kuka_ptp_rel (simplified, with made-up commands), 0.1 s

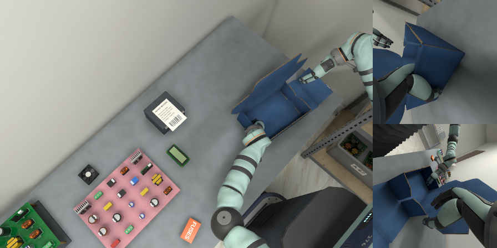R joints 22 39 20 87 122 -120 -48, 471 -385 132, 36 12 -92, 7 99 16, 32, tips 13 17 105, 18 61 105, 4 62 105. L joints 67 13 -76 73 61 -49 -9, 495 -117 22, 48 9 -88, 4 99 12, 6, tips 12 -33 102, 17 -51 104, 3 -52 104. Torso joints 293. Base. Camera 393 304 1096, 25 -23 -94, -69 -73 0

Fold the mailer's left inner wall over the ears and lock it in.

R: PTP_REL {A1 1.02, A2 2.58, A3 -1.21, A4 -7.87, A5 5.22, A6 -3.64, A7 -0.97}
R: GRIP(32.2)
L: PTP_REL {A1 -0.02, A2 0.00, A3 -0.01, A4 -0.07, A5 0.03, A6 0.07, A7 -0.09}
L: GRIP(0.0)
